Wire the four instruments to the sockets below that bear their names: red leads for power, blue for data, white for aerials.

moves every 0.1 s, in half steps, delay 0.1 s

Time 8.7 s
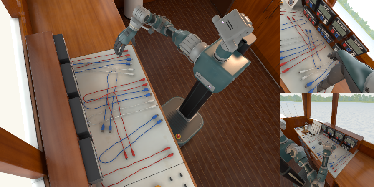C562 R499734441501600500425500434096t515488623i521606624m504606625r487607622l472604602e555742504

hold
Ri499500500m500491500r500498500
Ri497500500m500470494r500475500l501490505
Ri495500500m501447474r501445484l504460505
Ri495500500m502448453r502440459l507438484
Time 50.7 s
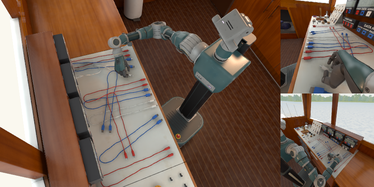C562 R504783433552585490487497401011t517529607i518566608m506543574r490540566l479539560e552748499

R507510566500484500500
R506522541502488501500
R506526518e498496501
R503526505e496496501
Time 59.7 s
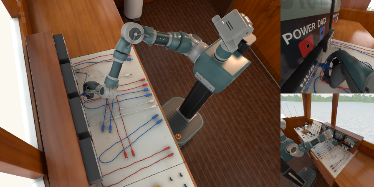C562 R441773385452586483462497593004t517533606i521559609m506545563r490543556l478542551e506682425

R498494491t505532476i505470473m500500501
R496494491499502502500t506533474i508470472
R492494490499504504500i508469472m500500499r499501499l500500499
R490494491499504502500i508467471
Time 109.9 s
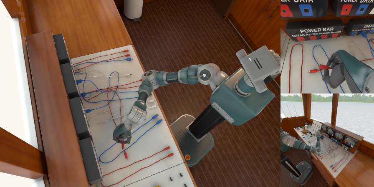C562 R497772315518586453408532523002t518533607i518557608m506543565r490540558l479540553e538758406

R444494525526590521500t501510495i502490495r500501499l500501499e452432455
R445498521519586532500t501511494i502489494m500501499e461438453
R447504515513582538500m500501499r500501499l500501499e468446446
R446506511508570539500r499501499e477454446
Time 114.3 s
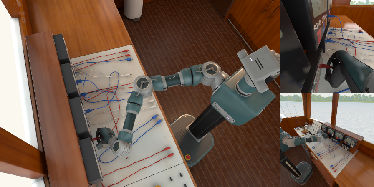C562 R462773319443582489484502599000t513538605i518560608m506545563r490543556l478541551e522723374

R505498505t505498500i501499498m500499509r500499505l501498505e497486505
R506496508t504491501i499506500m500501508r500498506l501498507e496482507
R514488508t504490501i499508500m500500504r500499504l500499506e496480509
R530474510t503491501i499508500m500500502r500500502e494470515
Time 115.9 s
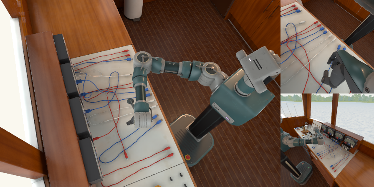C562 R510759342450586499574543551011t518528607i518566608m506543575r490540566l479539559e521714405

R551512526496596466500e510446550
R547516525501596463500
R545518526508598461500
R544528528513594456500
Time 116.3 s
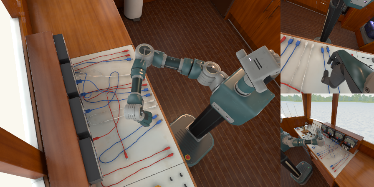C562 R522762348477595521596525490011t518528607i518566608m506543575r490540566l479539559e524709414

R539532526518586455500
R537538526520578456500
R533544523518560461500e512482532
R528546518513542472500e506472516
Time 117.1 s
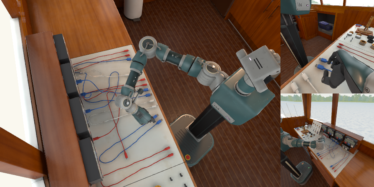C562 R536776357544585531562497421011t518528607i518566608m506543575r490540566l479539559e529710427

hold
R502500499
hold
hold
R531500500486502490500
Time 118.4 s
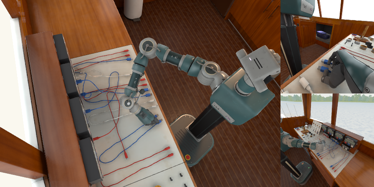C562 R545786356555582515557476422010t519530604i518566608m506543575r490540566l479539559e531715430

R497514512509500506500t497497503
R494514515521500516500t496495504
R491508512529500522500t499498501
R494506509522500518500t499498501
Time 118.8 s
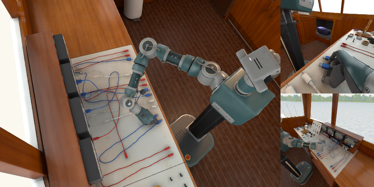C562 R543788359549584523559487420011t517528606i518566608m506543575r490540566l479539559e531715430

hold
hold
hold
R504500499t500504500i500495500
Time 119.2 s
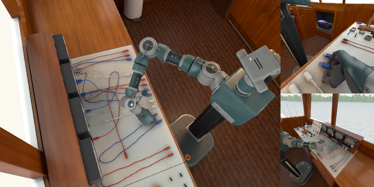C562 R542789360544585529559496419011t518529606i518566608m506543575r490540566l479539559e530713429

R507500496
Ri500495500
Rt500503500i501495500
R504500499t500501500i501495500
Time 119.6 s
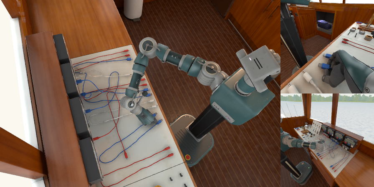C562 R543789359544585529559496419005t518532606i518561608m506543574r490540566l479539559e530713429

Rt500500499i501497499m500501500
R504498499t500505497i501493496m500500498r500500498l500501498
R504494499t500510496i501490495m500500497r500500497l501500497
R502486499t500506498i501494497m500500497
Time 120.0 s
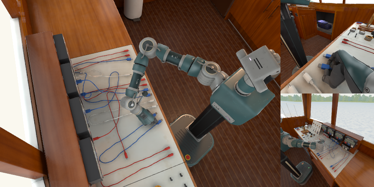C562 R543789359544585529559496420004t518532606i518559608m506543573r490540565l479539558e530713429

R500476500t500505498m500500497r500500497l501500497
R496462501i501495497m500500497r500500497
R488448499500496502500m500500497l500500498
R469436498498472510500m500500497r500500497l500500498e488476482
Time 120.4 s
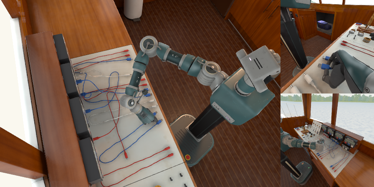C562 R542783359544585529559496420004t518533606i518559608m506543569r490540561l479539555e531712431

R451434498500446516500i501494497m500500497l500500498
R443446496520422511500t500506497i501493496m500500497r500501497l500501498
R445464496542410507500t501507497i502492496m500500497
R448474493541400519500t501508496i502490495l500501499
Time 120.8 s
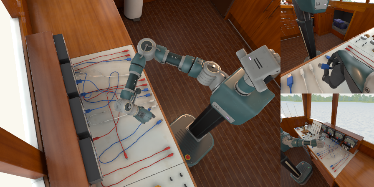C562 R532772360522585548586506450004t518533606i518560608m506543566r490541558l479540553e526708421

R450478495523392533500t501509495m500501498r500501499l500501499e478462399
R448482501506386541500t501511495i502489494e493444440
R443486504496384540500l500501499e501446480
R440490501490386532500m500501499r499501499l500501499
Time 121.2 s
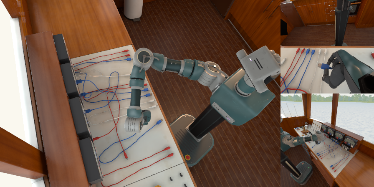C562 R518768360461575554592531523004t518533606i519559608m506544563r490542557l478541552e520700400

R438492500488390524500
R434494499493396513500
R431496497500402502500
R425498493509408488500
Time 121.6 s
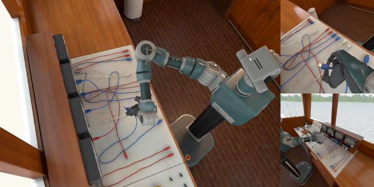C562 R503766359428569503547545576004t518533606i520559608m506545563r490542556l478542551e522696407

R420500492518414480500
R412502490532420479500
R405508486543424486500
R396514477549434496500e487510464
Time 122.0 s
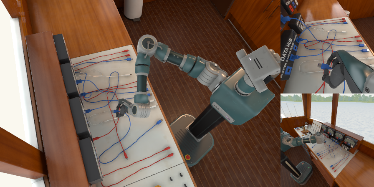C562 R486767356445580476499528596004t518533606i520559608m506545563r490542556l478542551e525696416

R393520473547446502500e482524450
R408524474532464502500e484524450
R427524479518482503500e488512451
R450518485e491512463
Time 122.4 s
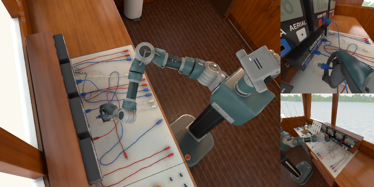C562 R465771351453586481466502594004t518533606i520559608m506545563r490542556l478542551e522698407

R470512488e494510474
R486506492t500509496i500490495r500501499
Rt500505497i500494496
Rt500504498i500495497
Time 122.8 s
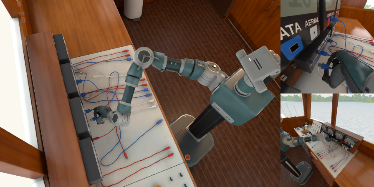C562 R459774349452586482465500594004t518533607i518559608m506545563r490543556l478542551e521700402

R502500500
hold
hold
hold
R497498497501506502500
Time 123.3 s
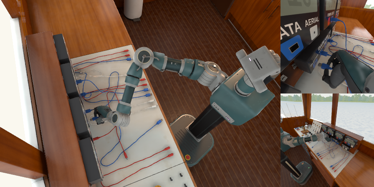C562 R459774349452586482465500594005t518533607i518560608m506545563r490543556l478542551e521700401

R493500494503510503500
R492500492503508503500
R493498494
R492496498
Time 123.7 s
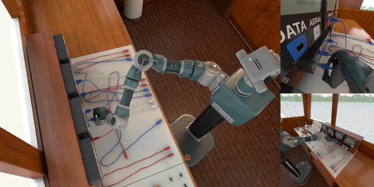C562 R457774348450585486470498595005t518533607i518560608m506545563r490543556l478542551e520700398

R494498498
R497498497
R497498497
hold
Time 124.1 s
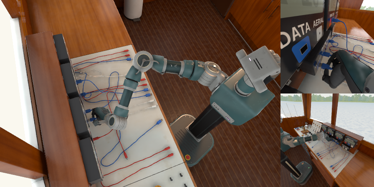C562 R455774348450585486470498595005t518533606i518560608m506545563r490543556l478542551e520701396

Rt500505497i501494497
Rt500506497i501493496
Rt501507497i502491496
Rt501508496i502490495
Rt501509495
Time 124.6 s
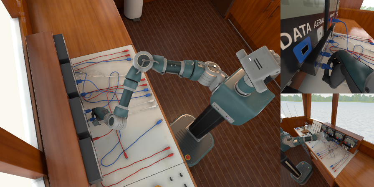C562 R455774348450585486470498595004t518533606i518560608m506545563r490543556l478542551e520701396

Rt501514493i502486492m500500501r500500501
R499496496499500504500t503523485i505477483l501500501
R496494493497502505500t505531477i508471475
R494492492497504505500t506531476i508471474
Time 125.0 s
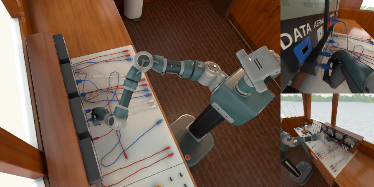C562 R455774348449584486470498595004t517533606i518560608m506545563r490543556l478542551e520701396

R492492490497504505500t506532475i508470473
R490494489499504506500t506531476i508469473m500500499r500500499
R489496493i508468472
R487496495t506528478l500500499
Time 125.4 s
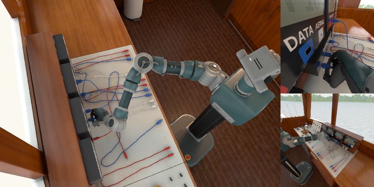C562 R453773346446583486473498596002t516537605i518563609m506545563r490543556l479542551e520701394

R489496495
hold
R493494496
hold
hold
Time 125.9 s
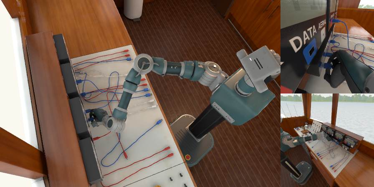C562 R452773346446583486473498596002t515538604i518564609m506545563r490543556l478542551e520702393

R495494497
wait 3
R500496500t507527480i508467474
R505498503t506522485i507470478m500499502r500500501l500499501
R507498506t503508495i503484491m500499507r500499504l501499503
R506498508501500498500t502494502i500499498m500499507r500499506l501498507
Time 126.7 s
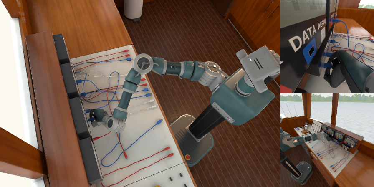C562 R452774346445582486473499596001t516538604i518564609m506545563r490543556l478542551e520702393

R510496509502496494500t502491503i500503499m500500506r500498508l500498505
R518498511503492488500t501491503i499505499m500500506r500498507l500499503
R523498514504488485500t500493501m500499504r500498504l500500502
R523500514505488483500t500498499i500501500m500500502r500500502
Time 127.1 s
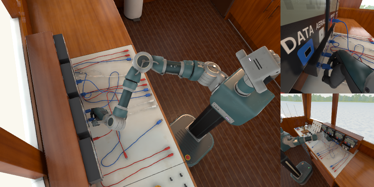C562 R454774348449585485470499595010t518529607i518565608m506544571r490540564l478539557e520701396

R516500510503492488500t500501499m500500501
Rl500500502
hold
hold
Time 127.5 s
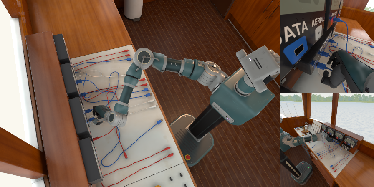C562 R457774350457589484465500594012t518528607i518566608m506543574r490540566l478539559e521700400

R504498499500500500500t500504500i501495500
Rl501500500
R502498499t500504500i500495500
Ri500495500
R502498499t500502500i500495500
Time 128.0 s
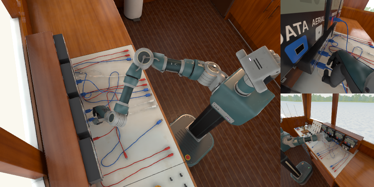C562 R457774349457589484465500594006t518531607i518561608m506543574r490540566l479539560e521700400

Rt500502500i501495500
R502496499t500503500i501495500
Rt500503500i501495500
R499498496500502500500t500504500i500495500
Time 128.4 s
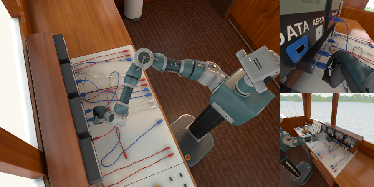C562 R457774349457589484465500593001t518534607i519556608m506543574r490540566l479539559e521700400

R495498495500506502500t500501498i500497498
R492498490499508504500t502509495i502491494m500500498r500500497l500500498
R488498489499508504500t503516490i504485489m500500497
R485496486497506503500t503519488i503481487m500500497r500500497l500500497
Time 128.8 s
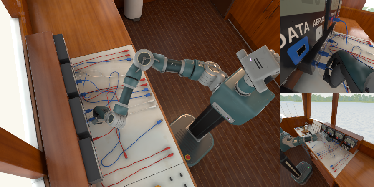C562 R457774349456589486468500595000t517535606i520554608m506543574r490540566l479539559e520700398

R482496481497506505500t502518489i501483488m500500497r500500497
R480496482499506506500t503517490i503483489m500500497r500500497l501501498
R482498483499506504500m500500497r500500497l501501498
R481496487m500500497r500500497l501501498
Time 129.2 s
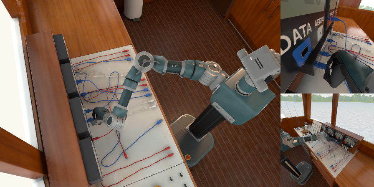C562 R456774348453588487473500596000t517538605i519553606m506544570r490540562l479540556e520701395

Rm500500497l500500498
R481498487500500502500m500500497r500501497l500500498
hold
Rm500500497l500501498
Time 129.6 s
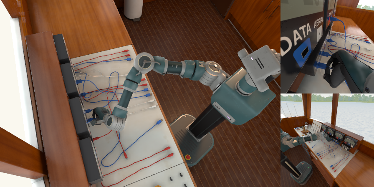C562 R456774348452587488475500597000t517538605i519553606m507544566r490540559l479540553e520702394

hold
R483498487i503483490m500501499r499501499
R494498492t502511494i502490494m500500502r500500501l501499501
R502498499500500500500t502500499i500502499m500500506r500499504l501499504
R506498500t501492503i498511501m500499509r500499508l501498507
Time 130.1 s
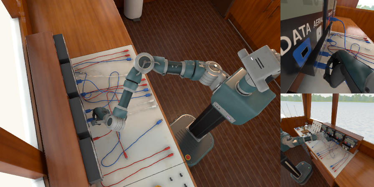C562 R456774348452587488476500597000t517538605i519553606m507544564r490542557l479541552e520702394

R508496500t501490502i498513502m500500509
R517484505t501489503i498512502m500500505
R530470510i499505500r500500502l500500502
R559454520t500498500i500501500m500500501e508472541
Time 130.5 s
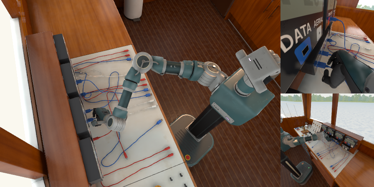C562 R457773348452587488475500597010t518529607i517566608m507543574r490540565l479539559e520701396

R588442529496506499500t499501500i500498500e512470557
R606444538481526495500e517478570
R611456541465548491500
R602472539455568488500
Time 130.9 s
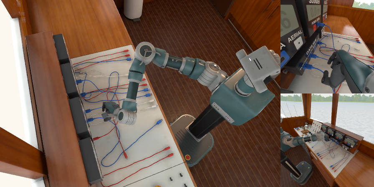C562 R473763353452587486482506598012t517528607i517566608m507543574r490540566l479539560e522695407

R591482532454580486500
R582492527456588485500
R576496526461592484500e517510546
R571498522468596481500e516510541
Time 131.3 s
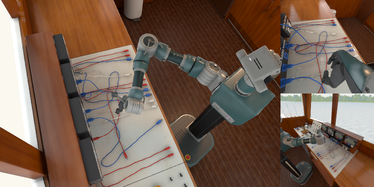C562 R492759360451586485535535587011t517528607i517566608m507543574r490540566l479539560e526697420

R565498519472598480500e518510542
R561502518479598478500e519512540
R557504519484598475500
R555506518491600473500
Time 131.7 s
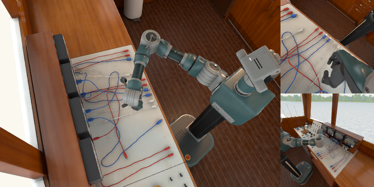C562 R505759365457590499583540537011t517528607i517566608m507543574r490540566l479539560e530699428

R553510518495598470500
R551512517500596467500
R549516517503594464500
R547518518506594460500
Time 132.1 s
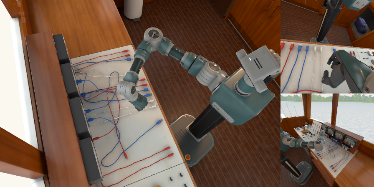C562 R517761369483597517593521472011t517528607i517566608m507543574r490540566l479539560e534703436

R546524520511590457500
R546530522514586454500
R546538522514578454500
R541544519512560462500
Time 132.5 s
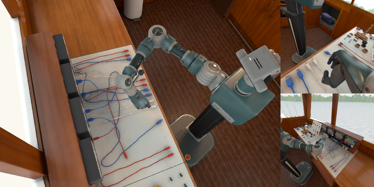C562 R528766373526594521561501421011t517528607i517566608m507543574r490540566l479539560e542707445

R533546515509540473500
R523540508503522486500
R514530503
R508518502500500500500
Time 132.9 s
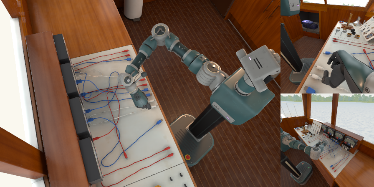C562 R535775376551585514531497405011t517528607i517566608m507543574r490540566l479539560e547709450

R504508501
hold
hold
hold
